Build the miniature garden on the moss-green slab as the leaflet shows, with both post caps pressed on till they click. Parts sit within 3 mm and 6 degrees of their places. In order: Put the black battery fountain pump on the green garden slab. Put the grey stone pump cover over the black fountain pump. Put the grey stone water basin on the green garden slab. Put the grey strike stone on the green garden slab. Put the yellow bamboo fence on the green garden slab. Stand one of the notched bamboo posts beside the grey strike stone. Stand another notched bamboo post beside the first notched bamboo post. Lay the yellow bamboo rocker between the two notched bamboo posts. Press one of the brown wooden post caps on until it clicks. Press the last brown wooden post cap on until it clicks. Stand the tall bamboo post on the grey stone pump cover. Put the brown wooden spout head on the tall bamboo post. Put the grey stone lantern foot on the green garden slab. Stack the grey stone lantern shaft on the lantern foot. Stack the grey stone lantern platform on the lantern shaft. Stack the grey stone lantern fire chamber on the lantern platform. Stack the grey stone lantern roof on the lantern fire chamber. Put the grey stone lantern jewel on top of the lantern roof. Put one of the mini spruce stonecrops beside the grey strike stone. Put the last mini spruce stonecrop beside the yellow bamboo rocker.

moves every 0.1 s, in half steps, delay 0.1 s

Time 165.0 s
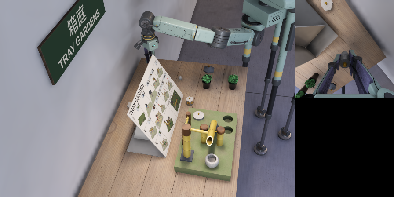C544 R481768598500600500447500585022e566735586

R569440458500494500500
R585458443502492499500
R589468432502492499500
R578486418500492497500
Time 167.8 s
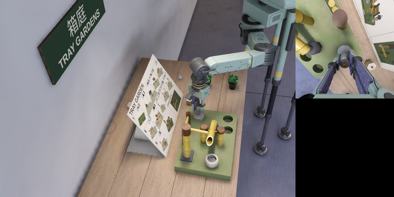C544 R535788520500600500430500572022e614745559

R500510500
R500510500
R500510500
R500510500
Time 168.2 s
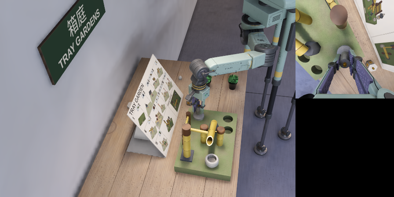C544 R535790520500600500430500572022e615746558

R500508500
hold
hold
hold
R500502500500500500513
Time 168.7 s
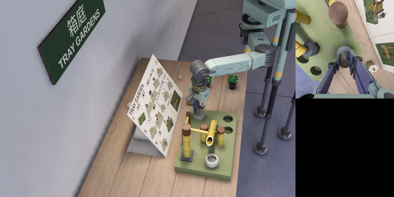C544 R535791520500600500430500572022e615746558

hold
hold
hold
R500498500
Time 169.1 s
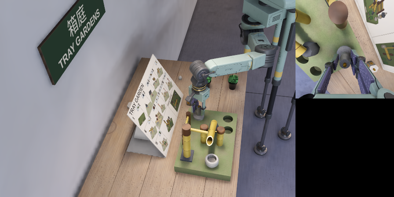C544 R535791520500600500430500572035e615747558

hold
hold
hold
R500490500
R500474500
